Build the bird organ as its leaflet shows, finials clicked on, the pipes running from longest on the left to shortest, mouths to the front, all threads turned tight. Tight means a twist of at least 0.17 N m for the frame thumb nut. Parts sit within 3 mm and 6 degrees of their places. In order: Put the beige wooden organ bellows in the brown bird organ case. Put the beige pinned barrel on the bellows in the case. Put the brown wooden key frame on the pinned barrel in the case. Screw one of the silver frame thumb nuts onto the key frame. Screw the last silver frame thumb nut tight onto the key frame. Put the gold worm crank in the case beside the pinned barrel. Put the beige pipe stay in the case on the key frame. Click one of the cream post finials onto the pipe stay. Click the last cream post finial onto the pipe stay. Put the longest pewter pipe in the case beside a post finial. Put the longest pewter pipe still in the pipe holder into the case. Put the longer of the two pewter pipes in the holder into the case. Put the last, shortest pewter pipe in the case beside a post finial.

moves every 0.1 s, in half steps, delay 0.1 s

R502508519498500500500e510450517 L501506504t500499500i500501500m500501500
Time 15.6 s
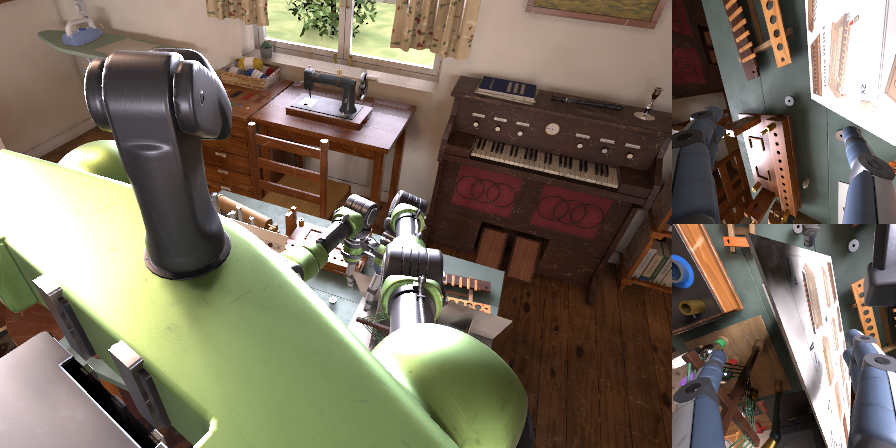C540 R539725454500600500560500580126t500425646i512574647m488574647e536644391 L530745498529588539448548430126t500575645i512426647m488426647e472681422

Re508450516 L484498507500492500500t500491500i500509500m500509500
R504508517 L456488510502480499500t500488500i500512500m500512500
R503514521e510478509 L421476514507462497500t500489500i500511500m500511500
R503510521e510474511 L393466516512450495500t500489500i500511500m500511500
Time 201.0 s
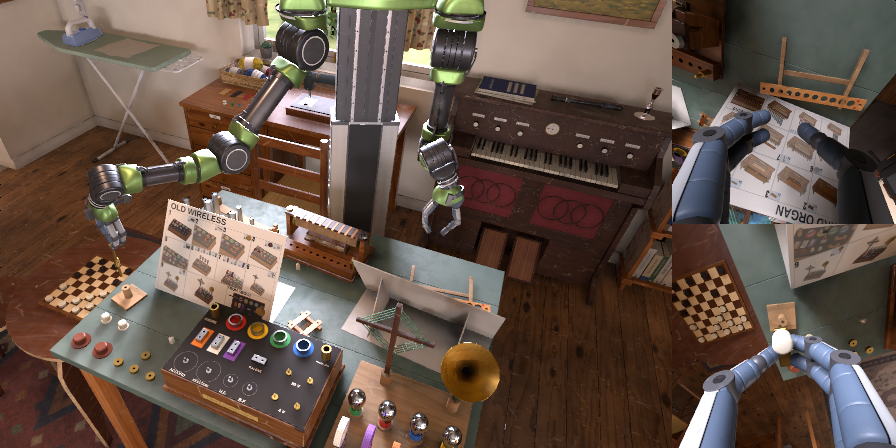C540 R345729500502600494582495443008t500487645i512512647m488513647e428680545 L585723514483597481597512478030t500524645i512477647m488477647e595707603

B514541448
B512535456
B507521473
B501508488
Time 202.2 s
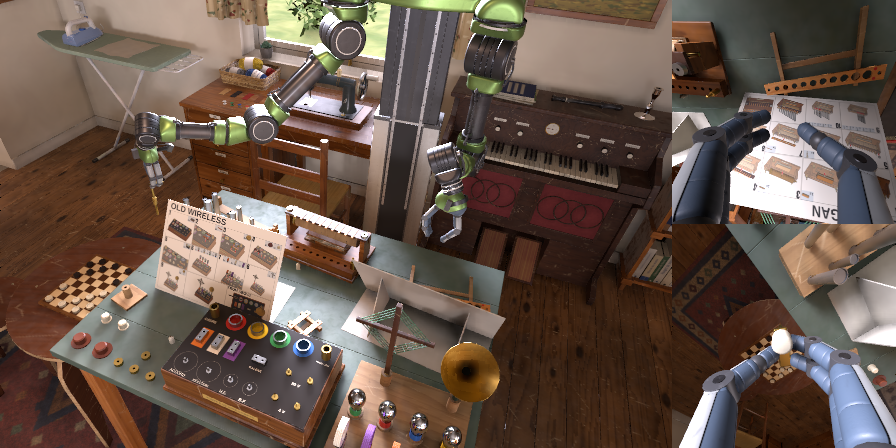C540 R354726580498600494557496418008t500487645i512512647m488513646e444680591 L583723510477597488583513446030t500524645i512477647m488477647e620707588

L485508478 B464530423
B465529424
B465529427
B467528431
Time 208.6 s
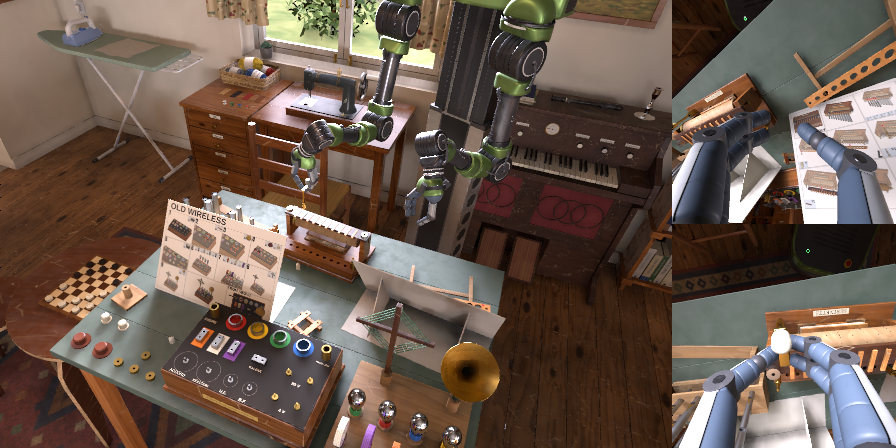C540 R480739588504600498589496455008t500486645i512511647m488512646e543707642 L571722528475597500549512414030t500524645i512477647m488477647e638707579

R497508495500512500500
hold
R497506497
R497508497
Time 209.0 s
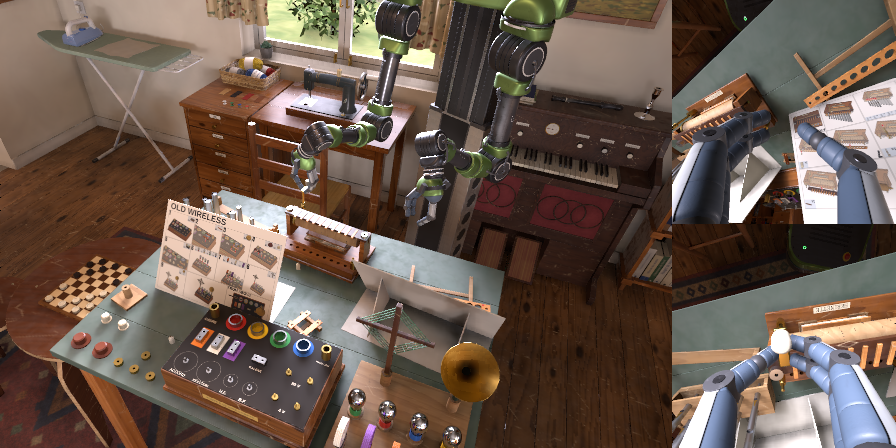C540 R480739588503600498586496448008t500486645i512511647m488512646e542706641 L571722528475597500549512414030t500524645i512477647m488477647e638707579

R497512497
R499514498
R499514498
R499512498
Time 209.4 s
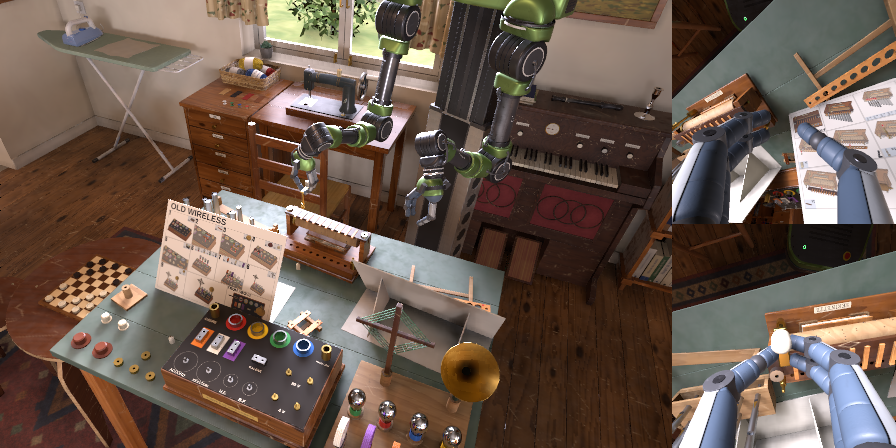C540 R480740588503600498585496448008t500486645i512511647m488512646e542706641 L571722528475597500549512414030t500524645i512477647m488477647e638707579

R497512497
hold
hold
hold
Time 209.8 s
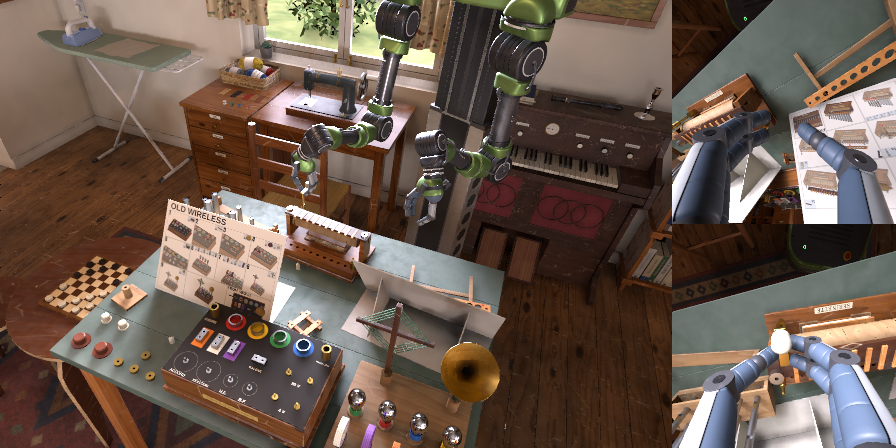C540 R480742588503600498585496448008t500486645i512511647m488512646e543707641 L571722528475597500549512414030t500524645i512477647m488477647e638707579

hold
R498514500
R496524499499502498500
R496532501
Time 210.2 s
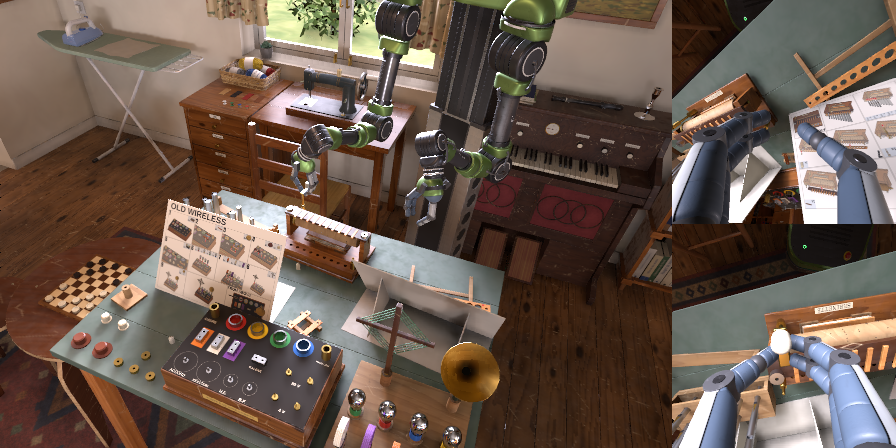C540 R480742588503600498585496448008t500486645i512511647m488512646e543707641 L571722528475597500549512414030t500524645i512477647m488477647e638707579

R494532501499500498500
R494528501499500498500
R494524499
R497516497498500500500
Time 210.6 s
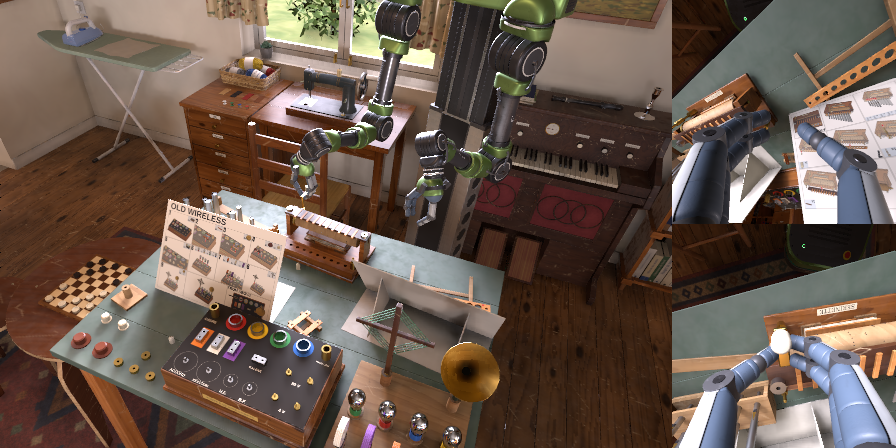C540 R480747589505600497585494448008t500486645i512511647m488512646e543707642 L571722528475597500549512414030t500524645i512477647m488477647e638707579

hold
R499506498
hold
hold
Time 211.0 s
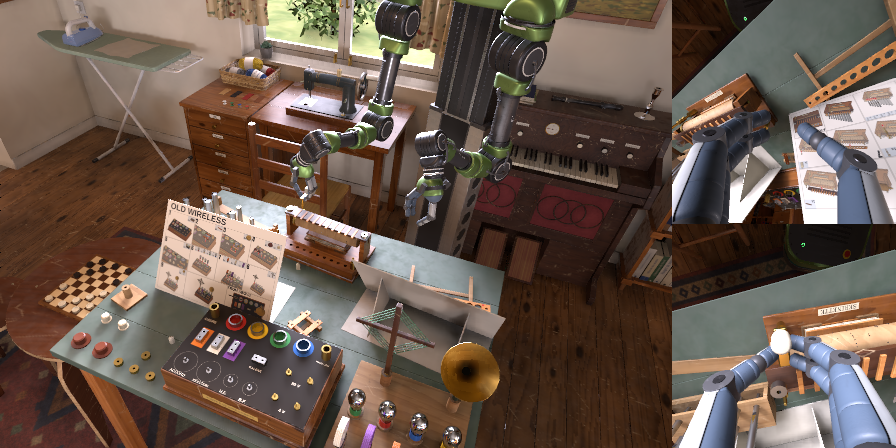C540 R480748589505600496585494448008t500486645i512511647m488512646e543707642 L571722528475597500549512414030t500524645i512477647m488477647e638707579

hold
R497506497t500512496i500488495m500489496 Lt500505500i500496500m500496500
Rt500504499i500496499m500496499 Lt500510500i500490500m500490500
Rt500499500i500501500m500501500 Li500491500
Rt500498500i500502500m500502500
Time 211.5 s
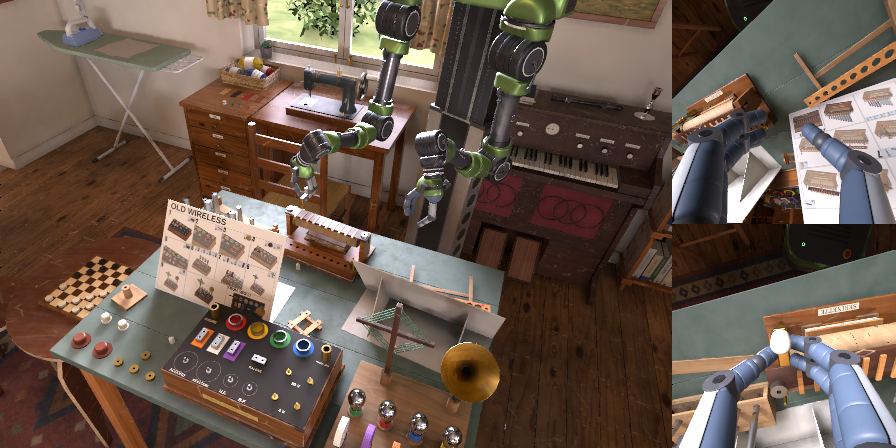C540 R479748589505600496585494448009t500485646i512512647m488513647e543707643 L571722528475597500549512414042t500530645i512471647m488471647e638707579

Rt500497500i500503500m500503500
Rt500496500i500504500m500504500
Ri500505500m500504500
hold
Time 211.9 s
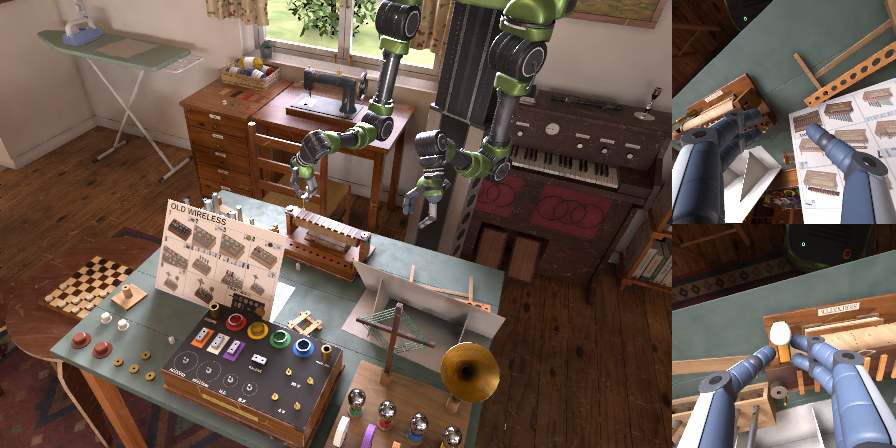C540 R479748589505600496585494448017t500481646i512516647m488517647e543707642 L571722528475597500549512414049t500533645i512468647m488467647e638707579

hold
hold
R499500498 L499508496500502500500
R499480498 L507526479501510496500
R499456498500498500500 L518548459499522494500
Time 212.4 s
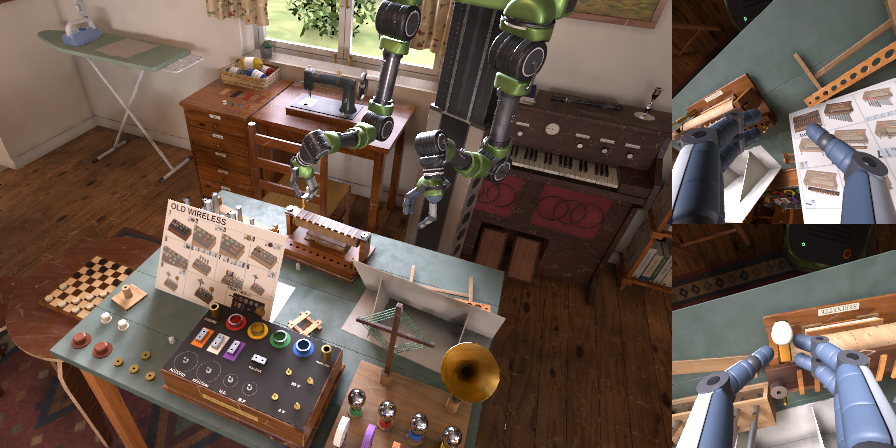C540 R479748589505600496585494448021t500480646i512519647m488519647e543707643 L571723528475597500549512414049t500534645i512467647m488467647e638707579

R497424495496486507500 L535566432500534490500
R496402493493474513500 L548574411499542487500
R491380488489462520500 L559576397497546485500
R484370480484454523500 L566578394495548485500
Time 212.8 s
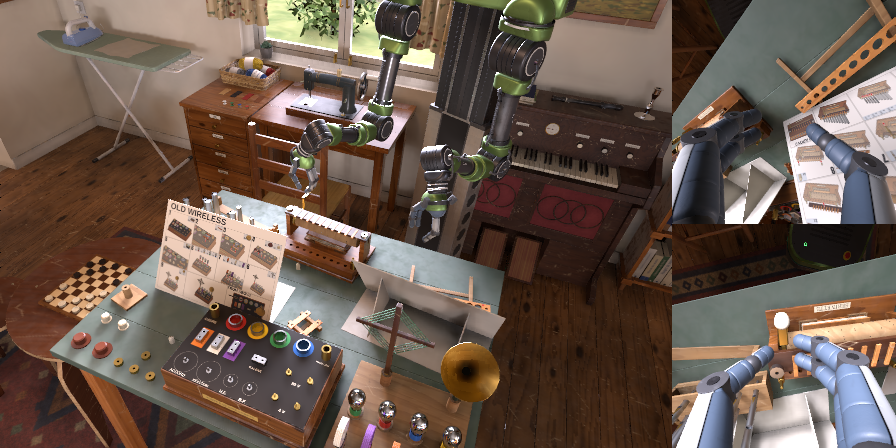C540 R479737588502600494589495454021t500480646i512519647m488519647e543707643 L576731519480598504534511407049t500534645i512467647m488467647e638707582

R474366469482450524500 L565588400493548484500
R465370457480450522500 L562600410493548486500
R454378444478450522500 L550616428491548486500
R444386431477450519500 L538626445491548488500
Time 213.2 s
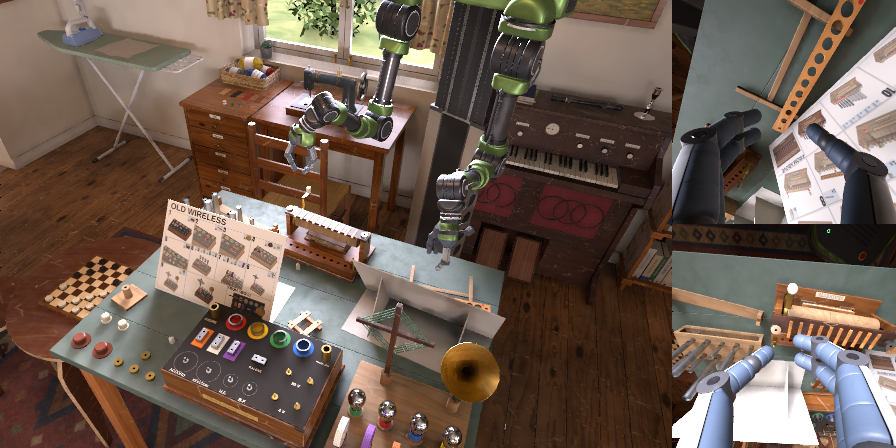C540 R476713584492598483598505480021t500480646i512519647m488519647e542706641 L587745502491599506507507401049t500534645i512467647m488467647e635707582

R438394424475450519500 L522624466491544488500
R434400421474452516500 L510612482492538490500
R439406428474454512500 L504586493493526494500
R447414438477460511500 L501562496
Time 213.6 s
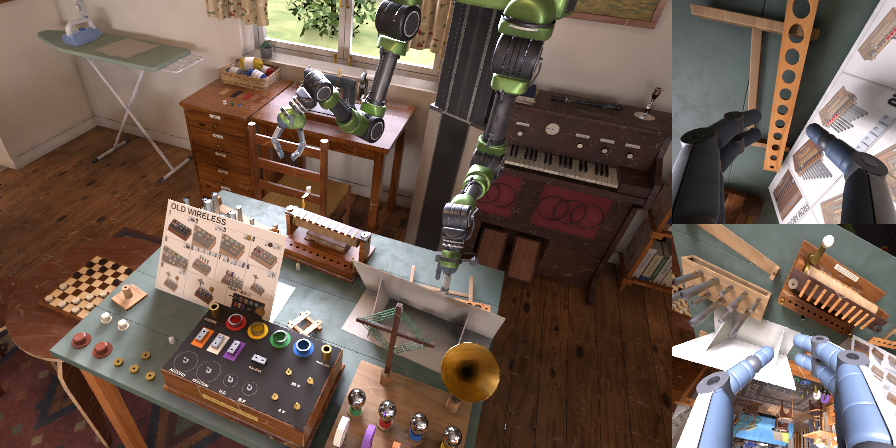C540 R466694571489594467599515508021t500480646i512519647m488519647e532703633 L593765495499600504481503402049t500534645i512467647m488467647e634707582

R460432453482468508500 L500536498
R472452469486478505500
R485474484
R492490492496496501500
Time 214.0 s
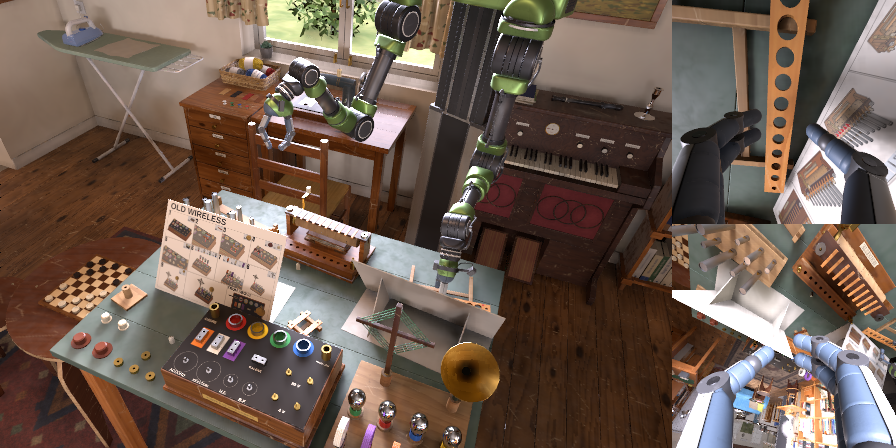C540 R459681562492589454594522526021t500480646i512519647m488519647e522699627 L593773495500600502475502403049t500534645i512467647m488467647e634707583

hold
hold
hold
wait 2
L497506495
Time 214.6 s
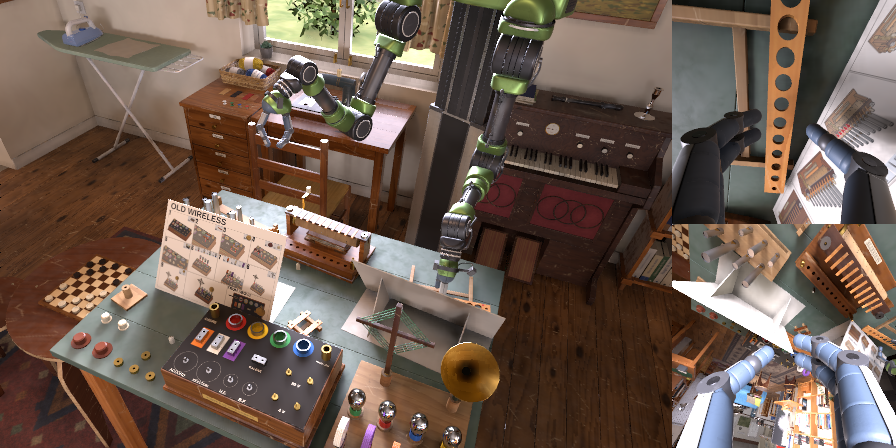C540 R459679562493588453593523527021t500480646i512519647m488519647e521698627 L593773495500600502476502403049t500534645i512467647m488467647e634707583

hold
hold
hold
L505516503
L509528506
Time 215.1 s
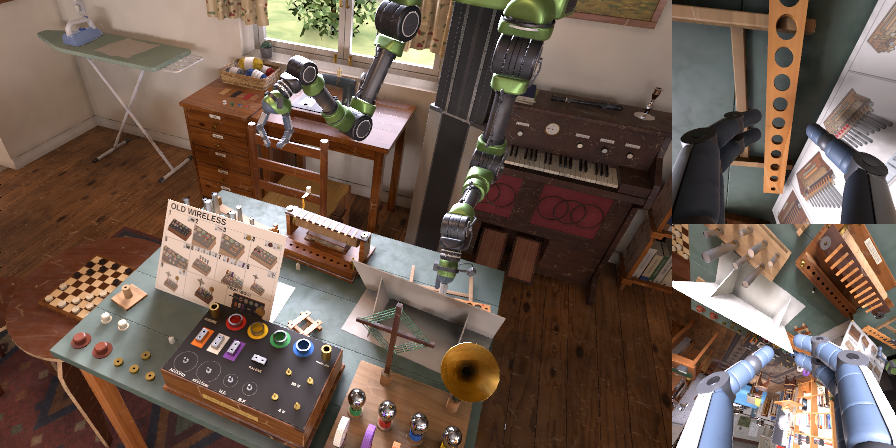C540 R459679561493588453594523527021t500480646i512519647m488519647e521698627 L593773494500600502476502403049t500534645i512467647m488467647e634707583

L509538506
L503538503
L500536500
L498530500
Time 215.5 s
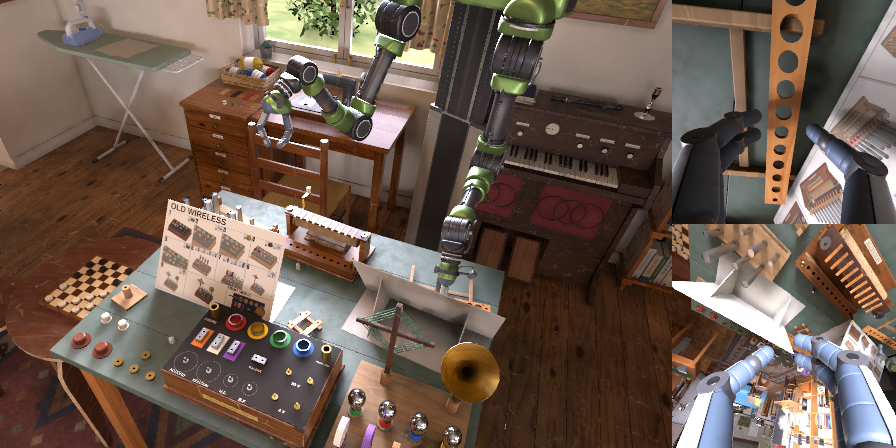C540 R459679562493588453594523527021t500480646i512519647m488519647e521698627 L595777495500600502476502403049t500534645i512467647m488467647e634707583

hold
L498512500
hold
hold
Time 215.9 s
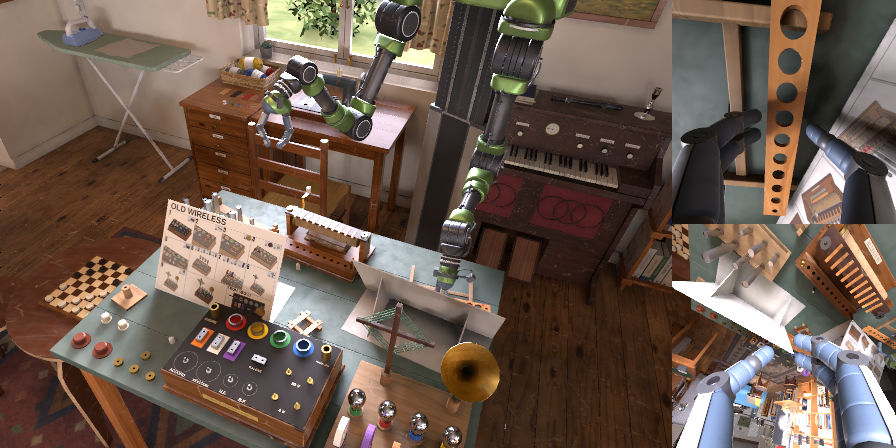C540 R459679561493588453594523527021t500480646i512519647m488519647e521698627 L595781496500600502476502403049t500534645i512467647m488467647e634707583

hold
Lt500495500i500505500m500505500
hold
Lt500495500i500505500m500505500
Lt500495500i500506500m500505500
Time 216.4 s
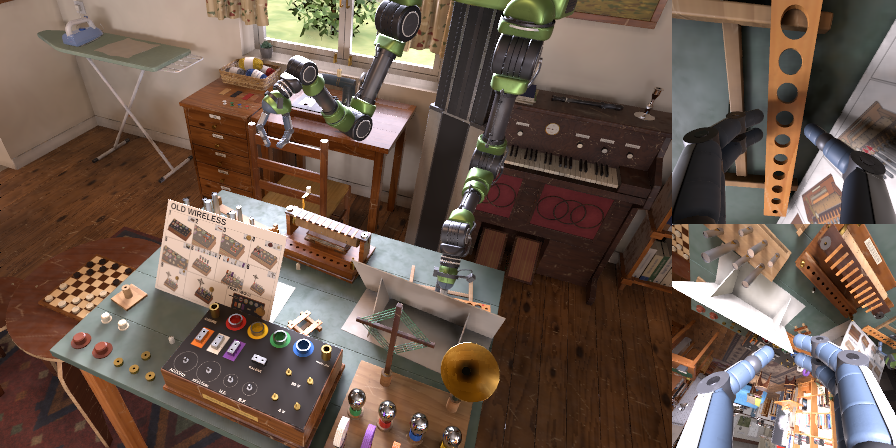C540 R459679562493588453594523527021t500480646i512519647m488519647e521698627 L595781496500600502476502403042t500530645i512471647m488471647e634707583

Lt500495500i500506500m500505500
Lt500495500i500506500m500505500
Lt500501500i500501500m500505500
Lt500497499i500503499m500502499
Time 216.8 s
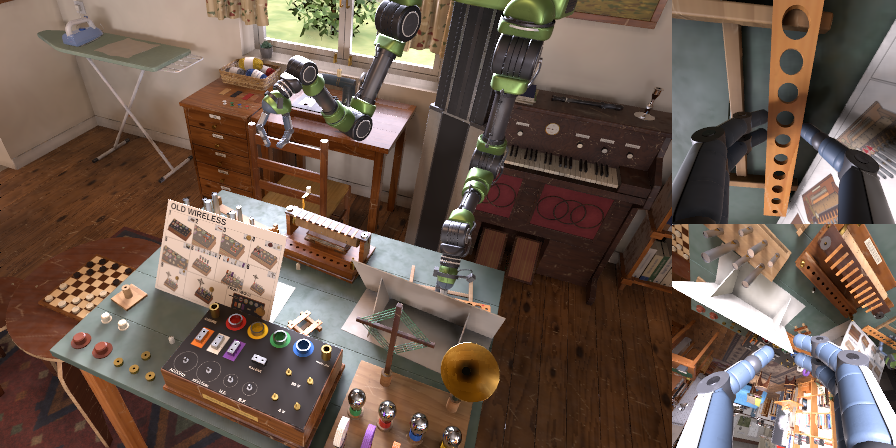C540 R459679562493588453594523527021t500480646i512519647m488519647e521698627 L595781496500600502476502403033t500526646i512476647m488476647e634707583

Lt500491497i500507498m500505498
Lt500486496i500510497m500508497
L499492498t500486496i500510497m500509498
L497470497i500511497
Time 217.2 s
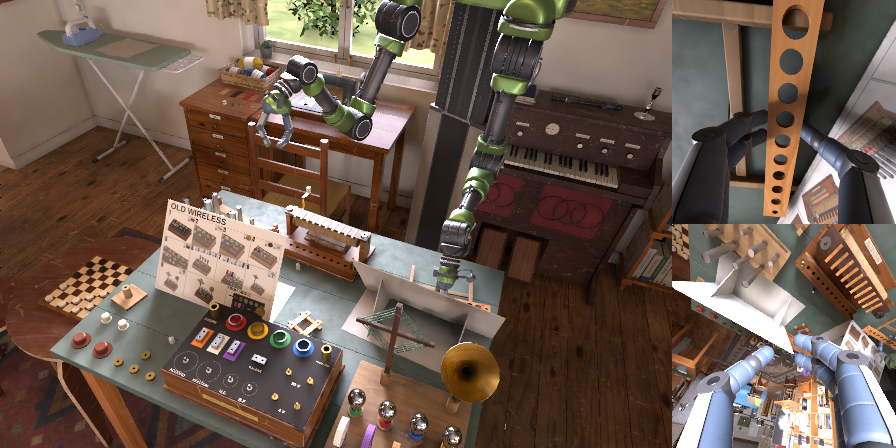C540 R459679561493588453594523527021t500480646i512519647m488519647e521698627 L595781496500600502476502403031t500525645i512476647m488476646e634707583

L487442503m500510497
L469418511500502500500
L444410522500506498500
L416414532500508498500
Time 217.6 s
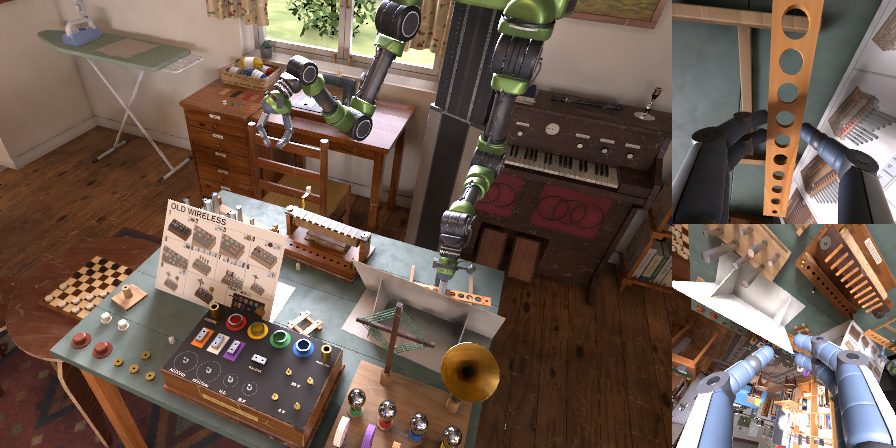C540 R459679561493588453594523527021t500480646i512519647m488519647e521698627 L592770497500600501475501403031t500524645i512476647m488476646e635707584

L394426541502508500500
L382438546502508500500
L375448549502506500500
L373458552502508500500
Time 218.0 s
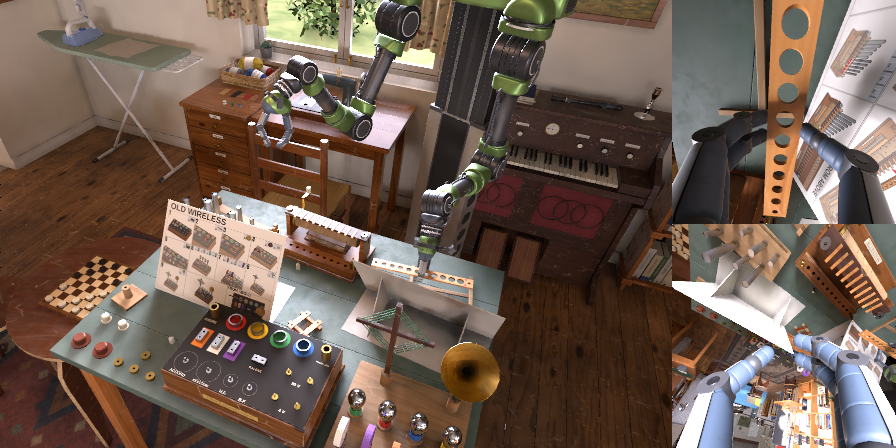C540 R459679562493588453594523527021t500480646i512519647m488519647e521698627 L575756504501600501470502405031t500524645i512476647m488476646e635707580

L370464554502508500500
L368472553502508500500
L366476553501508502500
L366480553500508502500
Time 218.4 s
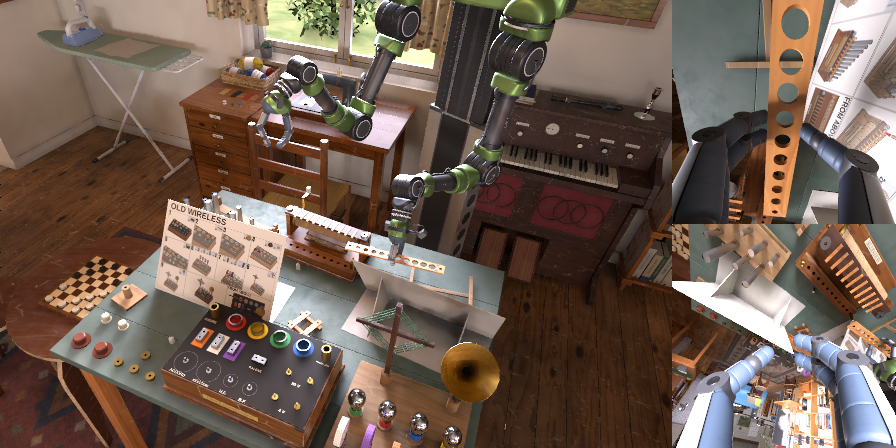C540 R459679562492588453594523527021t500480646i512519647m488519647e521698627 L553750513501600502466502406031t500524645i512476647m488476646e627708573

L366484555500508502500
L364488554500508500500
L364492554502508500500
L364496554502508500500
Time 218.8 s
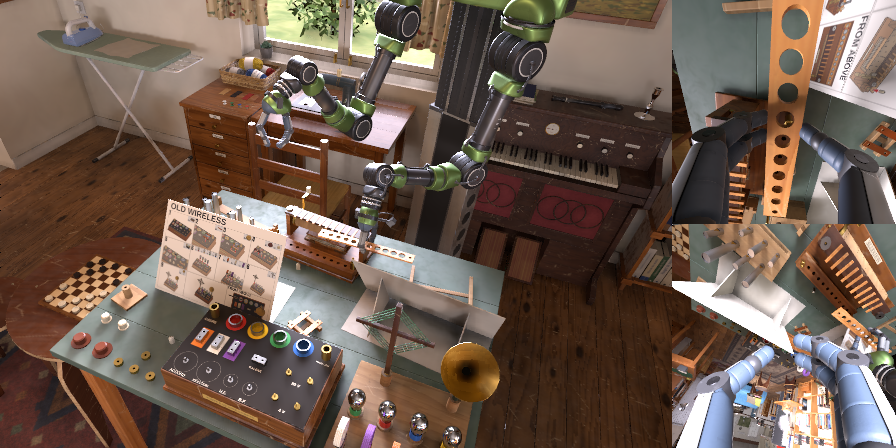C540 R459679562492588453594523527021t500480646i512519647m488519647e521698627 L530746523501600501462501408031t500524645i512476647m488476646e614706567

L364504554
L364510554501506502500
L368520553501508502500
L375532549500508502500
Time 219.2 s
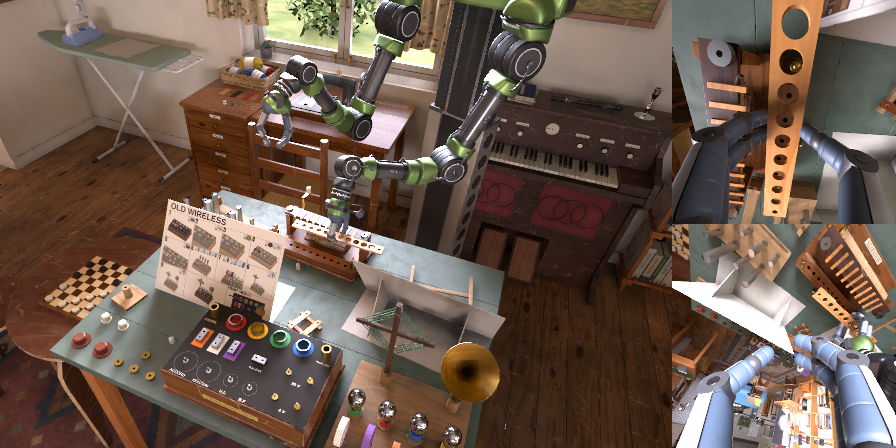C540 R458679562493588453594523527021t500480646i512519647m488519647e521698627 L507747532501600502458502409031t500524645i512476647m488476646e596701565

L401546538500508500500
R499502496 L432556525
L464558512
L485554503
